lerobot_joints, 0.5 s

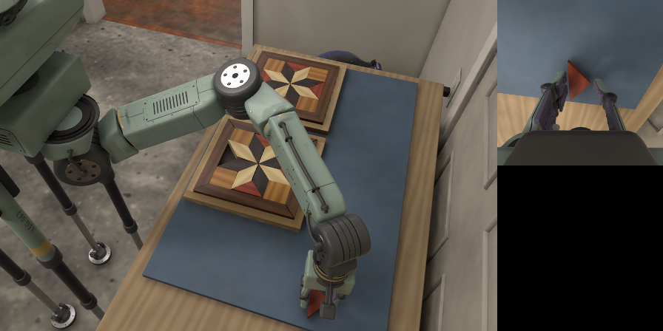R joints -35 108 95 89 -108 -86 -150, 776 -91 45, 0 0 -100, 99 14 0, 47. Torso joints 609. Base. Camera 735 -426 878, -19 58 -79, 95 31 0
{"j1.pos": -35.5, "j2.pos": 107.9, "j3.pos": 94.7, "j4.pos": 88.5, "j5.pos": -108.0, "j6.pos": -86.0, "j7.pos": -150.0, "grip.pos": 39, "t1.pos": 608.9, "forward.pos": 0.0, "left.pos": 0.0, "turn_left.pos": 0.0}

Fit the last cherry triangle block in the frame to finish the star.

{"j1.pos": -35.5, "j2.pos": 107.8, "j3.pos": 94.7, "j4.pos": 88.6, "j5.pos": -107.9, "j6.pos": -85.9, "j7.pos": -150.0, "grip.pos": 29, "t1.pos": 608.9, "forward.pos": 0.0, "left.pos": 0.2, "turn_left.pos": 0.0}
